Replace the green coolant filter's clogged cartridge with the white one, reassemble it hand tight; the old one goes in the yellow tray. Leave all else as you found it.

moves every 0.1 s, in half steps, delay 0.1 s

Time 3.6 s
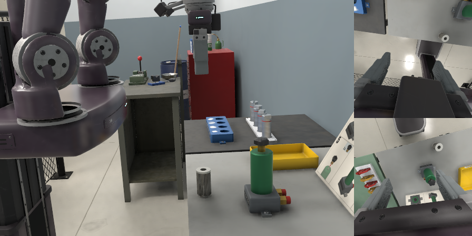C515 R515533469499600499505501600094e459442438 L518531554500600499495499400094e459441528

B542522510
B535518508
B528513506
B519509505
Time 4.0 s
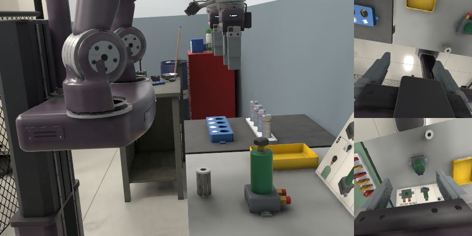C515 R533533479499600499503501600094e479442447 L534531565500600499498499400094e476441537

B510505503
hold
hold
hold
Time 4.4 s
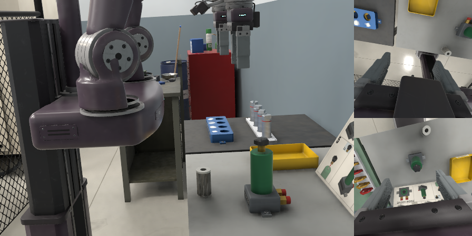C515 R536533481499600499502501600094e484442450 L537531567501600499499499400094e481441540

hold
hold
hold
hold
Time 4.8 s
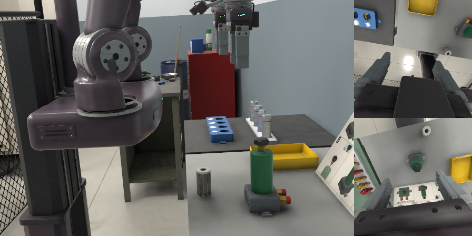C515 R537533481499600499502501600094e485442450 L537531567501600499499499400094e482441540

hold
hold
R502514499500524500500
R510532500500550500500
